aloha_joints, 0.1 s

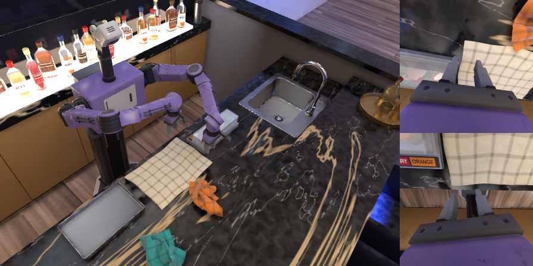R joints 114 -4 79 87 86 95 46, 381 132 129, -1 0 -100, 21 -98 0, 42. L joints 109 30 67 72 79 100 7, 605 185 114, 0 0 -100, 0 -100 0, 39. Torso joints 801. Base. Camera 1129 -627 1261, -40 55 -73, 75 66 8
[1.906, 0.517, 1.168, 1.250, 1.384, 1.751, 0.117, 0.42, 1.985, -0.073, 1.377, 1.518, 1.506, 1.665, 0.794, 0.45, 0.801, 0.000, 0.000, 0.000]

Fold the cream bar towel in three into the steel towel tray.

[1.825, 0.486, 1.174, 1.226, 1.376, 1.672, 0.167, 0.42, 1.882, -0.140, 1.321, 1.475, 1.456, 1.575, 0.984, 0.43, 0.801, 0.000, 0.000, 0.000]
